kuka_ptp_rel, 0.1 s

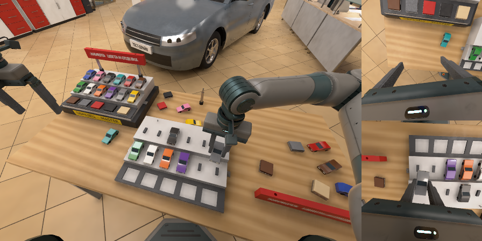R joints 87 37 -86 139 90 -94 -56, 398 -135 131, 0 -1 -100, 36 93 -1, 37. L joints 99 76 -84 105 96 -104 29, 505 521 238, 0 0 -100, 0 -100 0, 128. Torso joints 673. Base. Head 0 48. Camera 134 2 596, 67 0 -75, 0 -100 0

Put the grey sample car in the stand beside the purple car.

R: PTP_REL {A1 -1.11, A2 -1.84, A3 -1.10, A4 -0.20, A5 -1.91, A6 0.06, A7 0.40}
R: GRIP(0.0)
L: PTP_REL {A1 0.02, A2 -0.04, A3 0.01, A4 0.03, A5 0.01, A6 -0.03, A7 0.07}
